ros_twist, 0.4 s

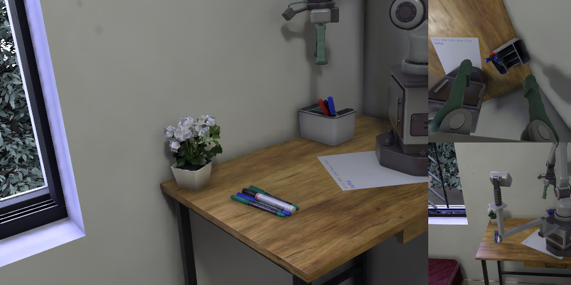R 242 -122 242, 0 0 -100, 0 -100 0, 100. Camera 277 1151 460, 20 -92 -33, -98 -18 -8

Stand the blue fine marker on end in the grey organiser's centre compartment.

twist: {linear: {x: 0.030, y: 0.044, z: -0.020}, angular: {x: -0.04, y: -0.02, z: -0.07}}
gripper: {position: 0.100}
